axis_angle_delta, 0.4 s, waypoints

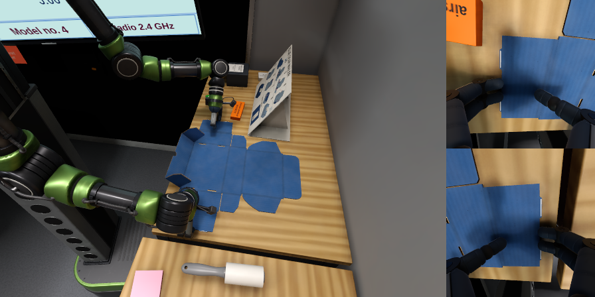R 424 -219 7, 1 10 -99, -19 -98 -10, 45, tips 0 -29 129, 12 33 132, -12 33 132. L 514 231 7, -2 -10 -100, -19 -98 10, 44, tips 0 29 129, 12 -33 132, -12 -33 132. Base. Camera 506 -600 750, 3 68 -73, 100 -5 0

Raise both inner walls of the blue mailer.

right position: 0.0 1.0 3.0; rotation: 0.18 -0.89 0.41 0.1; gripper: 3.0; thumb: 0.0 0.0 0.0; index: 0.0 -1.1 -0.3; middle: 0.0 -1.1 -0.3
left position: -0.5 -1.0 3.0; rotation: -0.91 0.31 -0.26 0.3; gripper: 3.0; thumb: 0.0 -0.1 0.0; index: 0.0 1.1 -0.3; middle: 0.0 1.1 -0.3
base: 0.0 0.0 0.0
